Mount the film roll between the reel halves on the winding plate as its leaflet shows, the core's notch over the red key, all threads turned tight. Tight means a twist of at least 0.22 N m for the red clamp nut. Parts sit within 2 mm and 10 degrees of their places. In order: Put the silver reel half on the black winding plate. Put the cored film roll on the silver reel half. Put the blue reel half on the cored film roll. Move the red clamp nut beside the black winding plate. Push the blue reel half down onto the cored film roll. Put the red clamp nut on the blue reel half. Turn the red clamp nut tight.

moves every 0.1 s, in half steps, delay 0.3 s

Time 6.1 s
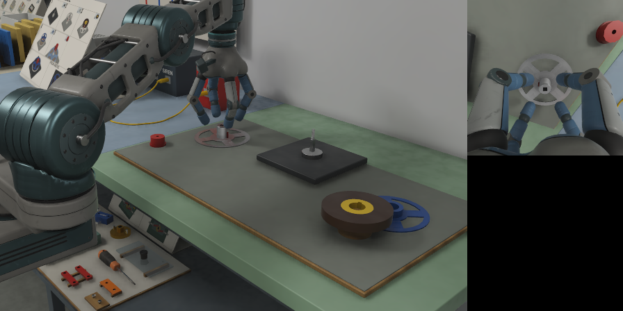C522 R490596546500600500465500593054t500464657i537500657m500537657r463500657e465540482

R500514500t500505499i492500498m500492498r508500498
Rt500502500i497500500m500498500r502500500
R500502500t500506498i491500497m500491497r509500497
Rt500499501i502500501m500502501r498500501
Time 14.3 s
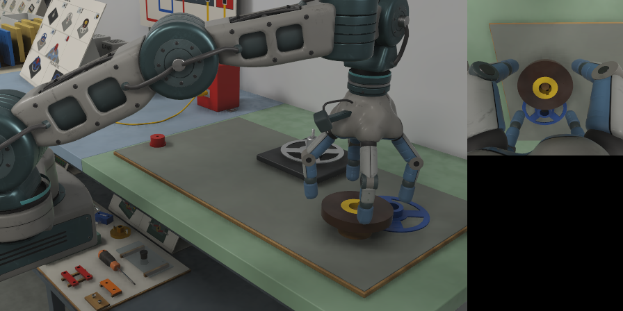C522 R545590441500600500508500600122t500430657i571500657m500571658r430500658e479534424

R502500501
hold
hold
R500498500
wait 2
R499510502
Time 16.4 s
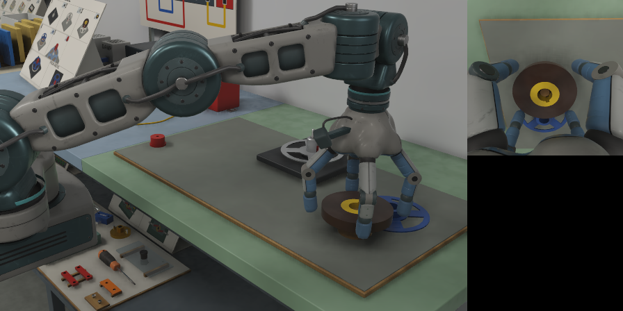C522 R545596442500600500508500600119t500432657i568500657m500569658r431500658e480540424

Rt500505500i494500500m500496500r504500500
Rt500501500i495500500m500496500r504500500
Rt500499500i500500501m500496500r505500500
Ri501500500m500496500
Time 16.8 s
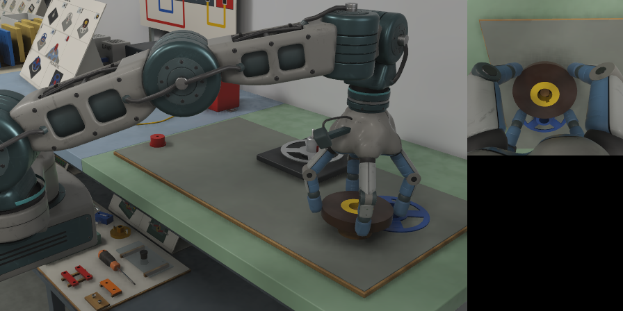C522 R545596442500600500508500600108t500438657i562500657m500565658r436500658e480540424

Rm500496500r499500500
Rt500506500i490500500m500492500r508500500
Rt500513499i480500498m500483498r518500498
Rt500518498i473500496m500475496r527500496
Rm500475496
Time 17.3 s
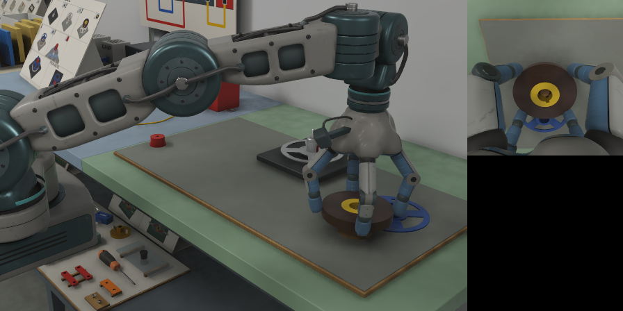C522 R545596442500600501508500600105t500437657i562500657m500561658r438500658e480540424

R499490502
R499472502
R498454520500508500500
R494444550500524500500
R490446586498550499500
R488458614497580500500
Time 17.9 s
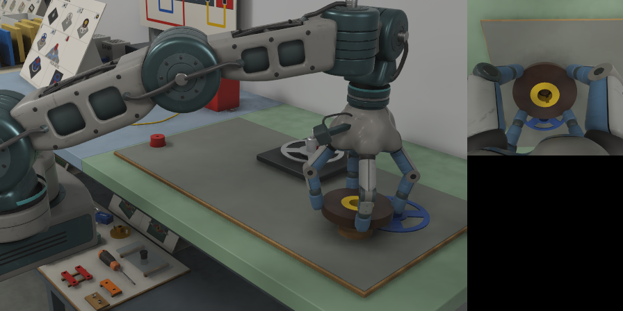C522 R545593442500600501509499600101t500440657i559500657m500560658r440500658e480535425

R485474627499600502500
R485486634500606500500
R484492633500608500500
R484494633500608500500
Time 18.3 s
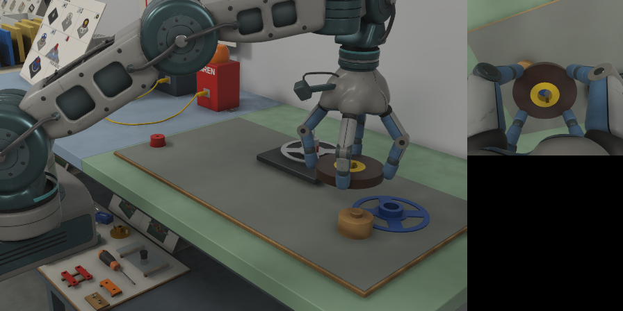C522 R542583461500600500551500586101t500440657i559500657m500560658r440500658e478526438

R487496628498608499500
R487498618500608497500
R488500600501594498500
R491500575501570498500e507466542
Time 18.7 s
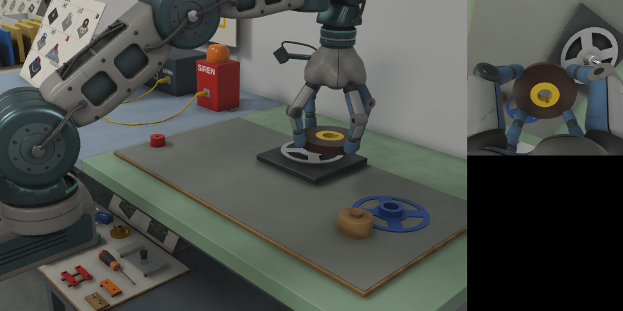C522 R539582486499600500594501533101t500440657i559500657m500560658r440500658e477523451

R494500547500542500500e508448520
R495498521e503468507
Re501494498
hold
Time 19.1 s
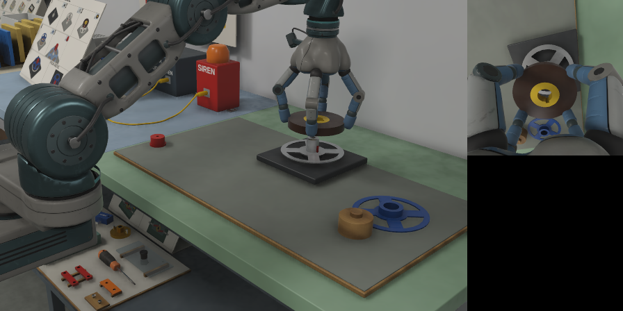C522 R537582508500600499593500463101t500440657i559500657m500560658r440500658e479520466

hold
R499498502500500500500
hold
R500504500
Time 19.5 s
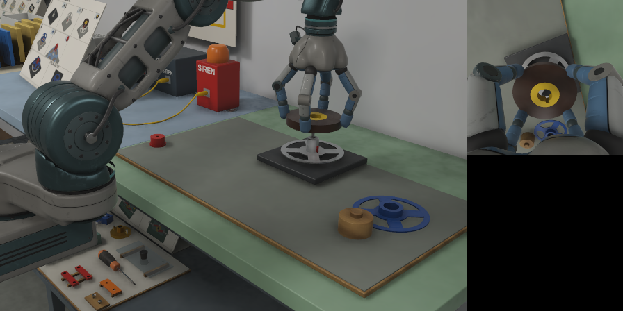C522 R537582510500600500592500460101t500440657i559500657m500560658r440500658e479519466

R500516500i475501496r525501497
R500524500500502500500i475501496r525501497
R500526500i475501496r525501497
R500524500i475501496r525501496
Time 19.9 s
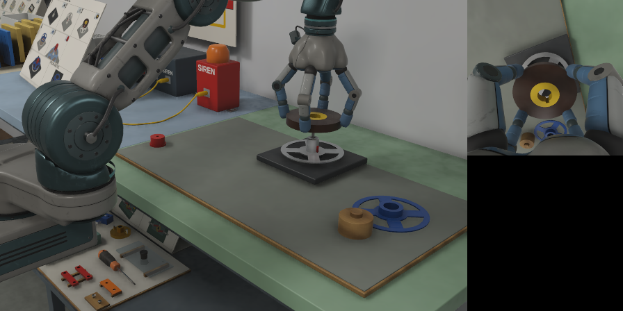C522 R537582510500600500591500460101t500440657i559500657m500560658r440500658e479519466

R500522500i475501496r525501497
R499520502i474501496r525501497
R500518500i474501496r525502497
R500518500i475502496r525502497
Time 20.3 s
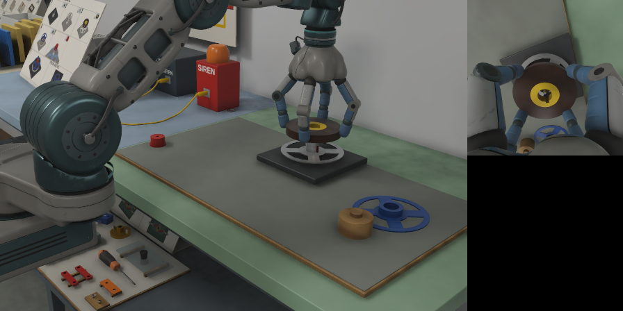C522 R537588510500600500591500459101t500440657i559500657m500560658r440500658e479520466

R500522500i475502496r525502497
R500522500i475502496r525502497
R500520500i475502496r525502497
R500514500i475502496r525502497
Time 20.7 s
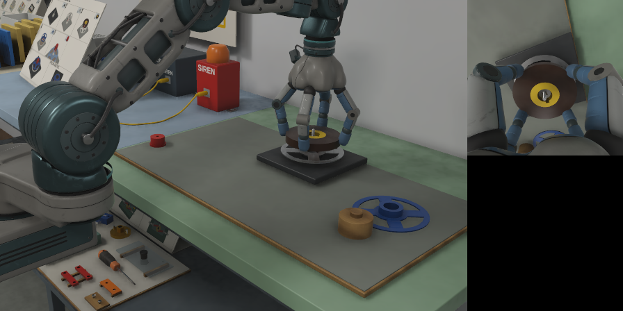C522 R537593510500600500591500459101t500440657i559500657m500560658r440500658e480522467

Ri475502496r525502497
Ri475502496r525502496
Ri475502496r525502496
Ri475502496r525502497
